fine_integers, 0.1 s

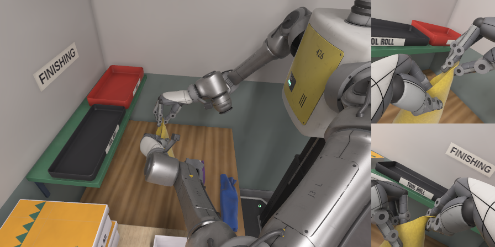R 551 0 371, 37 19 -91, 93 1 38, 0, tips 18 46 135, 25 55 136, 6 50 133, -11 51 131. L 535 36 319, -34 -74 -57, -91 42 0, 0, tips 17 -42 136, 18 -57 136, 7 -47 76, -11 -43 68. Base. Camera 437 574 885, 3 -75 -66, -100 -8 4
55134,-38,37125,20254,21322,6055,0,1762,4568,13536,2524,5512,13600,576,4982,13319,-1107,5109,13111,53467,3633,31940,12130,-19017,6337,0,1705,-4225,13550,1775,-5657,13587,654,-4737,7624,-1068,-4346,6780,0,0,0

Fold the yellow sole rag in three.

55128,-27,37138,20246,21330,6057,0,2035,6615,12759,2194,4279,13122,641,4895,13330,-1109,5136,13083,53464,3631,31937,12131,-19017,6335,0,1787,-4837,13385,1855,-5085,13406,651,-4728,7693,-1071,-4347,6770,0,1,0
